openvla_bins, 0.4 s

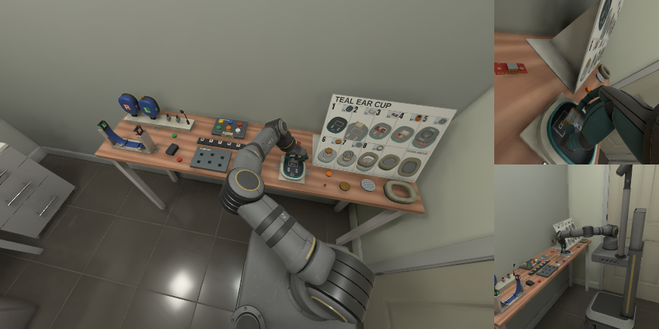R 204 -16 823, -1 55 83, 99 13 -8, 18, tips 14 17 91, 14 59 91, 5 37 54. Base. Camera 1475, 0 -55 -83

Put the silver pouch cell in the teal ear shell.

128 134 136 129 124 131 9 128 128 128 128 128 128 128 128 128 128 128 128
